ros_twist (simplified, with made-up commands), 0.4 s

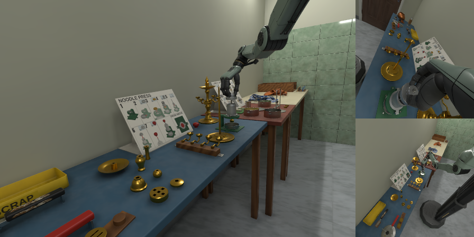R 566 -370 218, 0 -1 -100, 41 91 -1, 26, tips 20 29 149, 31 74 150, 8 74 150, -14 51 67. Base. Camera 10 646 357, 69 -69 -23, -72 -69 -8

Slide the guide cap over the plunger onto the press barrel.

twist: {linear: {x: 0.000, y: 0.000, z: -0.066}, angular: {x: 0.00, y: 0.00, z: 0.00}}
gripper: {position: 0.011}
thumb: {thumb_x: -0.003, thumb_y: -0.003, thumb_z: -0.001}
index: {index_x: 0.000, index_y: 0.000, index_z: 0.000}
middle: {middle_x: -0.001, middle_y: -0.004, middle_z: -0.003}
ring: {ring_x: 0.000, ring_y: 0.000, ring_z: 0.000}
cmd_vel: {linear: {x: 0.000, y: 0.000}, angular: {z: 0.000}}
